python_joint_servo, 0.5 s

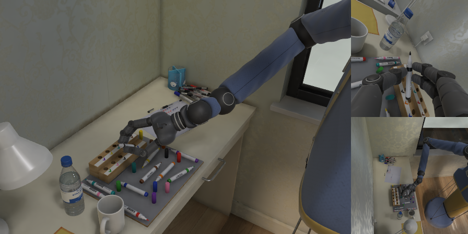R joints 47 53 -91 118 13 -37 107, 734 -100 170, 75 45 -48, 66 -44 61, 8, tips 0 -16 177, 15 14 178, -15 15 178. Torso joints 864. Base. Camera 151 670 922, 39 -74 -56, -88 -48 3
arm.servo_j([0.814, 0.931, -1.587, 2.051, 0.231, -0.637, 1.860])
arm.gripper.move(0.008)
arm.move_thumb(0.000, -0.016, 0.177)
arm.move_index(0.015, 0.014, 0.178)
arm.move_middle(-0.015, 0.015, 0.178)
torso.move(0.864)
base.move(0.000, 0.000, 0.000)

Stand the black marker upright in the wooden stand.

arm.servo_j([0.542, 0.780, -1.461, 1.838, 0.866, -0.402, 2.129])
arm.gripper.move(0.000)
arm.move_thumb(0.000, -0.008, 0.174)
arm.move_index(0.015, 0.008, 0.175)
arm.move_middle(-0.015, 0.009, 0.176)
torso.move(0.863)
